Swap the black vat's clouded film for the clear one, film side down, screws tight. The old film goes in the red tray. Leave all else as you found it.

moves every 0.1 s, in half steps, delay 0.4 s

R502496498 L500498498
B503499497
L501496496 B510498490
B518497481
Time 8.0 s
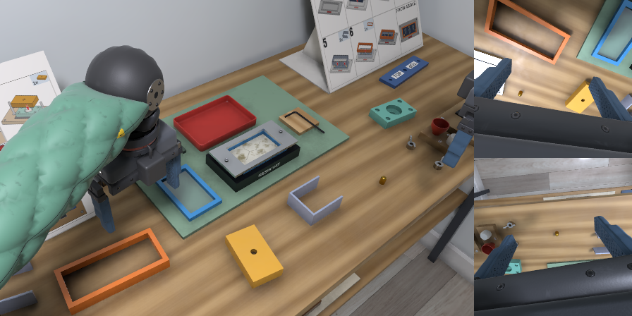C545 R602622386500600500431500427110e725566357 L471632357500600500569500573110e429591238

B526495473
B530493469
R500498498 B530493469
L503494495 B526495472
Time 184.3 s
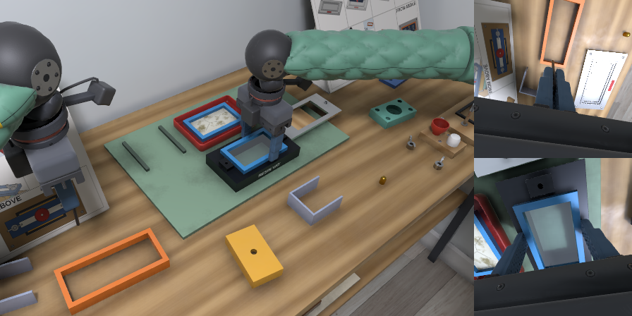C545 R520658419501600500564500423075e646599416 L449621348504600502552499415004e405590230

R502476498
R505464503
R513460511
R524468525500500500503
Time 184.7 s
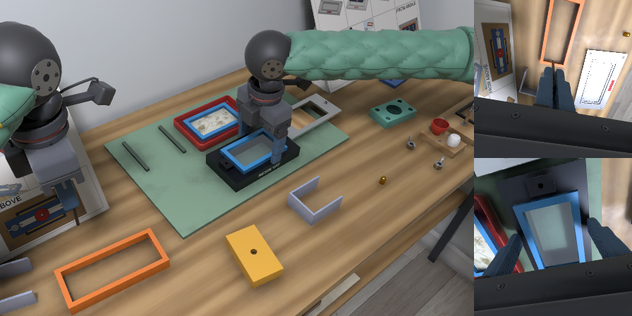C545 R520658419501600500564500423092e646600416 L449621348504600502552499415004e405590230

R541486546e524502497
R555500561498500500503e538510495
R563504568e540514495
R566504571
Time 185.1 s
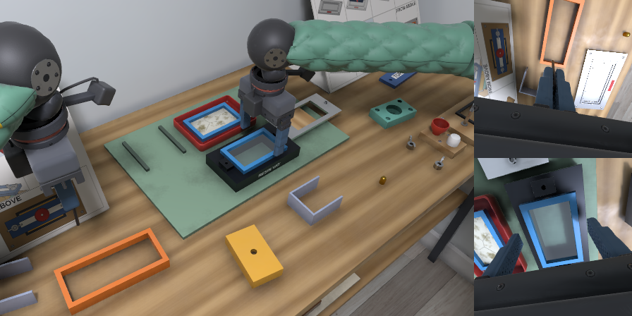C545 R521652420501600500564500423092e647598416 L449621348504600502552499415004e405590230

R566504571
R563504570500500500504
R557504561e527508494
R546500549
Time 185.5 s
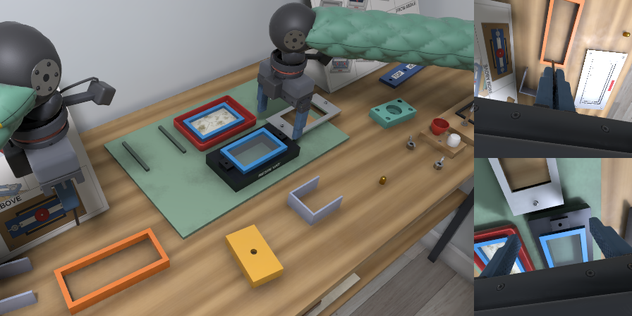C545 R532651433500600499564499423097e657598414 L449621348504600502552499415004e405590230

R533498536
R522500524
R510498510
hold
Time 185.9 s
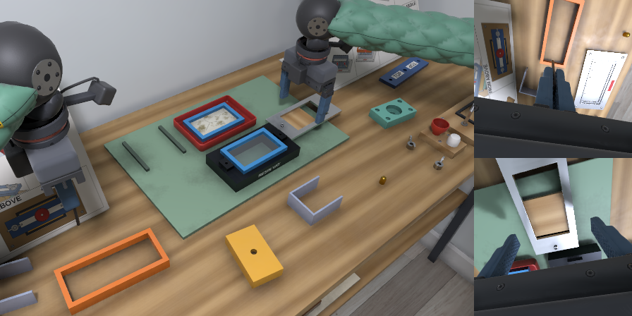C545 R546653448500600499564499423101e667601412 L449621348504600502552499415004e405590230

hold
hold
hold
R499496496
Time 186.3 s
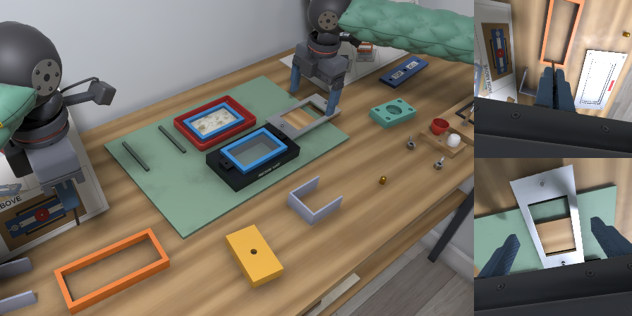C545 R551654454500600499564499423101e670602411 L449621348504600502552499415004e405591230

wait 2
R497512497502500502495
R497528497502498502493
R499530496
R500522498
R500516498
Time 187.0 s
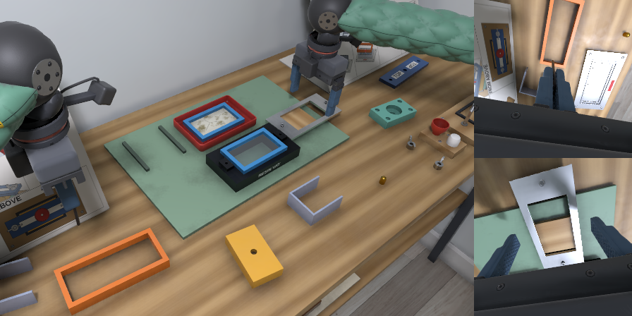C545 R551654454500600499564499423101e670602411 L449621348504600502552499415004e405591230

R500512498
R501506496
hold
R500496498
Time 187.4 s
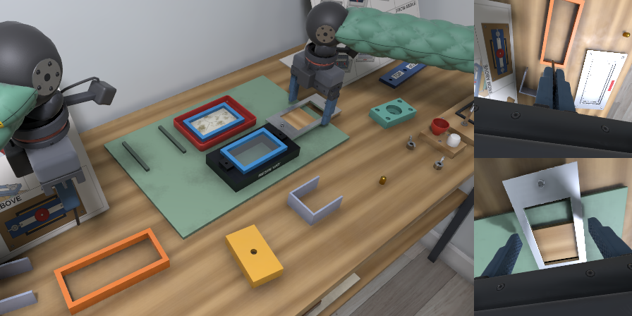C545 R550661454500600500564500423094e670605411 L449621348504600502552499415004e405591230

R500496498500500500476
R500496498
hold
hold
hold
